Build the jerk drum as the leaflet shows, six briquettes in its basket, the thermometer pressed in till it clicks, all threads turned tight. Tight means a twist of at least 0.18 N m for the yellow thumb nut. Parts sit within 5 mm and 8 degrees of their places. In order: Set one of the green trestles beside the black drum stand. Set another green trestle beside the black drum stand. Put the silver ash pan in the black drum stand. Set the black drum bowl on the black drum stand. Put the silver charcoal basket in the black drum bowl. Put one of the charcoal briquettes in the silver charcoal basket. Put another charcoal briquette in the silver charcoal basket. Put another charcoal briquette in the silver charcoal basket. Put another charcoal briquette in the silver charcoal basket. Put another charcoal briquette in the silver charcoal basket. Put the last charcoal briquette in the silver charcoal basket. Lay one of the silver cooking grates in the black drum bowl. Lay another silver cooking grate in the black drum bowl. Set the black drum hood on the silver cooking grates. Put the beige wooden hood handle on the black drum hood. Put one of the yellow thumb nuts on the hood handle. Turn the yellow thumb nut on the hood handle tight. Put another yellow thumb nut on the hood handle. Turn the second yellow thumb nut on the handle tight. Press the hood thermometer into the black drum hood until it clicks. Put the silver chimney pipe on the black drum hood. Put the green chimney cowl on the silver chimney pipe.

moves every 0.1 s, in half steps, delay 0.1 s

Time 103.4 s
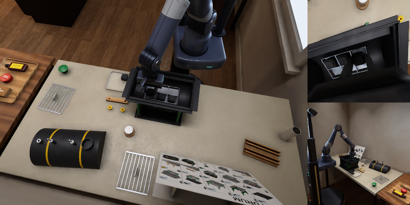C562 R498686359500600500402500520037e530561399

R500522500
R500514502
R500506502
hold
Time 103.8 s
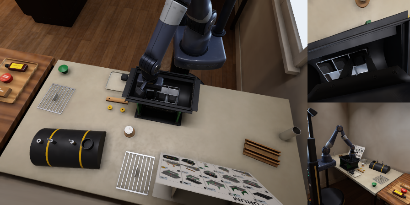C562 R498691359500600500402500520037e528563396

hold
R500500500500500500510
R500500500500500500507
hold
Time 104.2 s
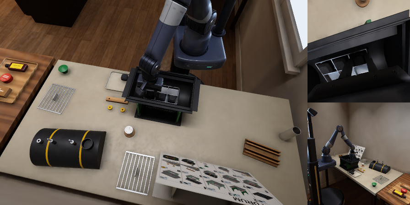C562 R498692359500600500402500520043e527563396

hold
R500494502
R500474502
R500450502
